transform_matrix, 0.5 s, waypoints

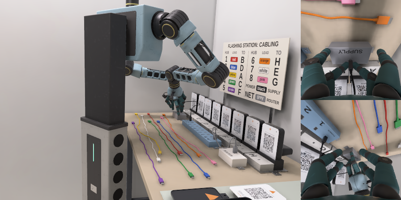R 398 -21 119, 46 20 -87, -41 91 0, 38, tips 19 -27 131, 19 27 131, -19 27 131, -19 -27 131. L 529 55 52, 19 -10 -98, 58 81 3, 108, tips 19 68 130, 19 -56 132, -19 -11 130, -19 10 130. Base. Camera -780 -900 407, 72 67 -18, 68 -73 3
right matrix: -0.790 -0.411 0.455 0.398 -0.358 0.912 0.201 -0.021 -0.498 -0.004 -0.867 0.119; gripper: 0.038; thumb: 0.019 -0.027 0.131; index: 0.019 0.027 0.131; middle: -0.019 0.027 0.131; ring: -0.019 -0.027 0.131
left matrix: -0.791 0.581 0.192 0.529 0.574 0.813 -0.097 0.055 -0.212 0.034 -0.977 0.052; gripper: 0.108; thumb: 0.019 0.068 0.130; index: 0.019 -0.056 0.132; middle: -0.019 -0.011 0.130; ring: -0.019 0.010 0.130
base: 0.000 0.000 0.000

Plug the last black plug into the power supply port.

right matrix: -0.790 -0.411 0.455 0.398 -0.358 0.912 0.202 -0.022 -0.498 -0.004 -0.867 0.119; thumb: 0.019 -0.028 0.131; index: 0.019 0.028 0.131
left matrix: -0.791 0.578 0.201 0.527 0.575 0.814 -0.079 0.054 -0.210 0.053 -0.976 0.052; gripper: 0.111; index: 0.019 -0.064 0.132; middle: -0.019 0.018 0.112; ring: -0.019 -0.019 0.111
base: 0.000 0.000 0.001
